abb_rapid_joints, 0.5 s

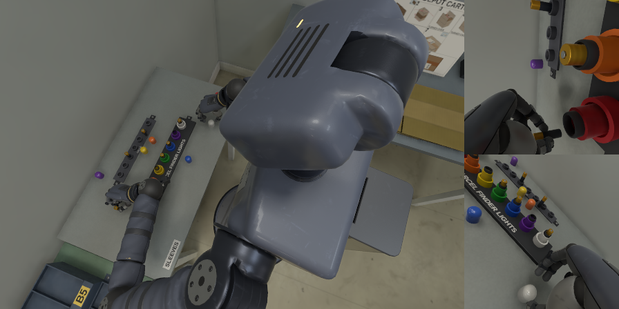R joints -14 47 -20 126 23 -55 21, 377 -229 917, 0 0 -100, 94 35 0, 37, tips 15 21 124, 24 73 125, 6 73 125, -10 40 66, -21 39 59. L joints 42 36 -84 100 -8 -88 47, 515 234 906, 16 69 -71, -97 23 0, 1, tips 16 -34 125, 16 -57 126, 7 -44 66, -10 -42 59, -22 -40 54. Torso joints 854. Base. Camera 96 153 1777, 14 -31 -94, -90 -44 0
T_ROB_R: MoveAbsJ [-14.2,46.6,-19.6,125.6,23.1,-55.3,21.4], vmax, fine, tool0;
T_ROB_R: g_MoveTo 36.6;
T_ROB_R: Set_thumb [15.1,21.2,124.1];
T_ROB_R: Set_index [23.7,72.7,125.1];
T_ROB_R: Set_middle [6.1,72.8,125.3];
T_ROB_R: Set_ring [-9.8,40.3,65.7];
T_ROB_R: Set_little [-20.9,39.4,59.3];
T_ROB_L: MoveAbsJ [41.7,35.7,-83.9,99.6,-8.0,-87.8,47.5], vmax, fine, tool0;
T_ROB_L: g_MoveTo 1.5;
T_ROB_L: Set_thumb [16.1,-34.2,124.6];
T_ROB_L: Set_index [16.0,-57.4,125.7];
T_ROB_L: Set_middle [6.6,-44.0,66.3];
T_ROB_L: Set_ring [-9.9,-41.8,59.1];
T_ROB_L: Set_little [-21.7,-40.4,53.6];
Set_torso [854.2];
Set_base [0.0,0.0,0.0];

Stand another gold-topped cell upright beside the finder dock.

T_ROB_R: g_MoveTo 36.7;
T_ROB_R: Set_thumb [15.7,21.1,124.3];
T_ROB_R: Set_index [24.0,73.1,125.1];
T_ROB_R: Set_middle [6.1,72.7,125.4];
T_ROB_R: Set_ring [-9.9,40.4,65.5];
T_ROB_R: Set_little [-21.1,39.4,59.3];
T_ROB_L: MoveAbsJ [40.6,35.7,-84.5,99.1,-10.9,-87.2,49.7], vmax, fine, tool0;
T_ROB_L: g_MoveTo 0.0;
T_ROB_L: Set_thumb [16.8,-40.5,122.8];
T_ROB_L: Set_index [17.0,-51.2,123.7];
T_ROB_L: Set_middle [6.6,-44.0,66.4];
T_ROB_L: Set_ring [-9.9,-41.9,59.1];
T_ROB_L: Set_little [-21.4,-40.3,53.6];
